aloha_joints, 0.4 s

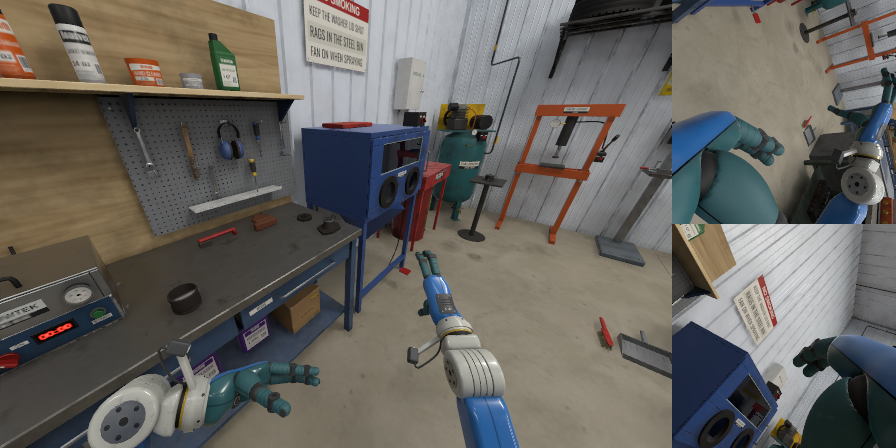R joints -2 3 -1 127 -2 -27 4, 588 -217 1147, 88 0 -47, 47 0 88, 96, tips 15 -27 114, 21 121 115, 4 122 116. L joints -10 10 5 142 79 -87 84, 340 57 1151, -23 -97 12, -72 25 64, 96, tips 15 12 123, 21 -106 124, 4 -106 125. Torso joints 725. Base. Head 0 27. Camera 142 0 1545, 89 0 -45, 0 -100 0
[-0.171, 0.181, 0.080, 2.476, 1.385, -1.523, 1.458, 1.00, 0.015, 0.012, 0.123, 0.021, -0.106, 0.124, 0.004, -0.106, 0.125, -0.030, 0.051, -0.012, 2.225, -0.033, -0.470, 0.078, 1.00, 0.015, -0.027, 0.114, 0.021, 0.121, 0.115, 0.004, 0.122, 0.116, 0.725, 0.000, 0.000, 0.000, 0.000, 0.471]

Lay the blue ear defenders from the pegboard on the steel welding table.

[-0.171, 0.182, 0.083, 2.474, 1.390, -1.523, 1.456, 1.00, 0.015, 0.012, 0.123, 0.021, -0.106, 0.124, 0.004, -0.106, 0.125, -0.029, 0.050, -0.014, 2.225, -0.034, -0.471, 0.077, 1.00, 0.015, -0.028, 0.114, 0.022, 0.120, 0.115, 0.004, 0.122, 0.115, 0.725, 0.107, -0.018, 0.148, 0.000, 0.472]
